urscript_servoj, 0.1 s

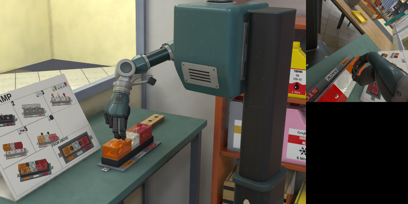R joints 72 38 -98 97 108 -56 -69, 421 -13 89, 0 -2 -100, -45 89 -1, 17, tips 14 31 124, 24 64 125, 6 63 125, -9 40 58, -21 40 52. Torso joints 778. Base. Camera -528 954 636, 61 -73 -30, -77 -64 0
servoj([1.2487, 0.6556, -1.7153, 1.6981, 1.8778, -0.9699, -1.2093])
rq_move(209)
set_thumb([0.014, 0.031, 0.124])
set_index([0.024, 0.064, 0.125])
set_middle([0.006, 0.063, 0.125])
set_ring([-0.009, 0.040, 0.058])
set_little([-0.021, 0.040, 0.052])
set_torso([0.778])
set_base([0.000, 0.000, 0.0000])

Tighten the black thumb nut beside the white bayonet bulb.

servoj([1.2943, 0.7376, -1.8092, 1.8371, 1.6992, -0.7064, -0.7746])
rq_move(248)
set_thumb([0.017, 0.049, 0.118])
set_index([0.022, 0.055, 0.122])
set_middle([0.006, 0.054, 0.121])
set_ring([-0.010, 0.041, 0.057])
set_base([0.000, 0.000, 0.0005])
